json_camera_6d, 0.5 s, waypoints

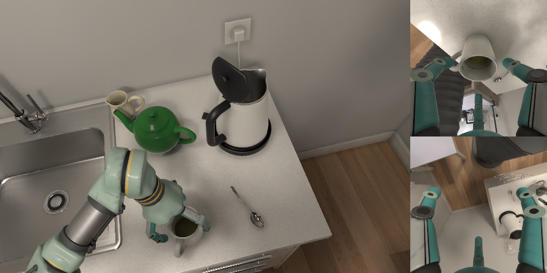R 369 71 304, 7 53 85, -84 -43 33, 142, tips 0 -82 147, 71 41 147, -71 41 147. L -51 192 682, 35 56 75, -12 -77 63, 100, tips 0 57 147, 50 -29 147, -50 -29 147. Camera 790, -7 -52 -85
{"right": {"position": [0.369, 0.071, 0.304], "rotation": [-0.539, 0.734, -0.412, -0.839, -0.429, 0.334], "gripper": 0.142, "thumb": [0.000, -0.082, 0.147], "index": [0.071, 0.041, 0.147], "middle": [-0.071, 0.041, 0.147]}, "left": {"position": [-0.051, 0.192, 0.682], "rotation": [-0.930, 0.305, 0.202, -0.116, -0.769, 0.629], "gripper": 0.100, "thumb": [0.000, 0.057, 0.147], "index": [0.050, -0.029, 0.147], "middle": [-0.050, -0.029, 0.147]}}

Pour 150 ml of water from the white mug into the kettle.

{"right": {"position": [0.368, 0.071, 0.304], "rotation": [-0.539, 0.735, -0.411, -0.840, -0.429, 0.333], "gripper": 0.142, "thumb": [0.000, -0.082, 0.147], "index": [0.071, 0.041, 0.147], "middle": [-0.071, 0.041, 0.147]}, "left": {"position": [-0.048, 0.217, 0.724], "rotation": [-0.930, 0.308, 0.201, -0.120, -0.770, 0.626], "gripper": 0.083, "thumb": [0.000, 0.050, 0.147], "index": [0.042, -0.025, 0.147], "middle": [-0.042, -0.025, 0.147]}}
